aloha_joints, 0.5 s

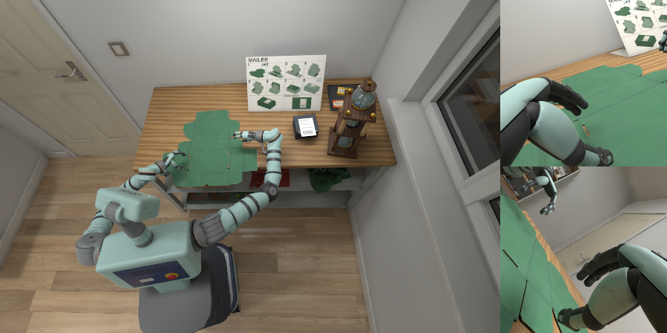R joints 44 65 -4 60 -73 95 60, 597 -400 910, 41 55 -73, 15 74 65, 41, tips 13 12 104, 18 65 105, 4 67 105. L joints 66 24 -41 116 52 -87 101, 516 -96 919, 8 -60 -79, -95 19 -24, 57, tips 12 -5 104, 18 -74 105, 4 -75 105. Torso joints 143. Base. Camera -166 -419 2001, 47 -1 -88, -16 -98 -8
[1.156, 0.423, -0.723, 2.022, 0.902, -1.511, 1.756, 0.71, 0.012, -0.005, 0.104, 0.018, -0.074, 0.105, 0.004, -0.075, 0.105, 0.773, 1.126, -0.073, 1.046, -1.272, 1.662, 1.043, 0.51, 0.013, 0.012, 0.104, 0.018, 0.065, 0.105, 0.004, 0.067, 0.105, 0.143, 0.000, 0.000, 0.000]

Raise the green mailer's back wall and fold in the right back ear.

[1.145, 0.208, -0.837, 1.855, 0.656, -1.334, 2.017, 0.72, 0.012, -0.004, 0.104, 0.018, -0.075, 0.105, 0.004, -0.074, 0.105, 0.812, 1.099, -0.128, 0.927, -1.287, 1.755, 0.883, 0.55, 0.013, 0.011, 0.104, 0.018, 0.068, 0.105, 0.004, 0.068, 0.105, 0.143, 0.000, 0.000, 0.000]
